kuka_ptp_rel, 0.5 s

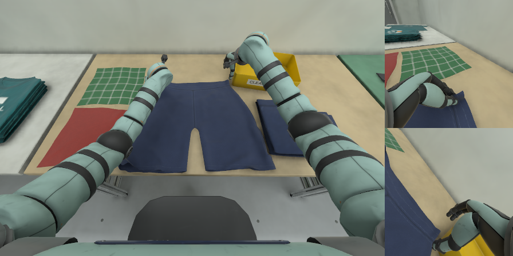R joints 61 26 -24 66 54 -80 40, 690 -162 109, 10 1 -100, 98 18 10, 56, tips 13 5 104, 18 73 105, 3 74 105. L joints 55 6 -12 58 7 -89 153, 704 169 43, 66 -24 -71, -12 -97 21, 0, tips 14 -34 105, 18 -43 106, 3 -40 105. Torso joints 266. Base. Head 0 52. Camera 122 0 529, 54 0 -84, 0 -100 0

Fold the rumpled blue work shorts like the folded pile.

R: PTP_REL {A1 -9.23, A2 6.63, A3 2.57, A4 24.31, A5 16.54, A6 -11.38, A7 -3.75}
R: GRIP(55.8)
L: PTP_REL {A1 0.07, A2 0.01, A3 -0.01, A4 -0.17, A5 0.00, A6 0.11, A7 -0.01}
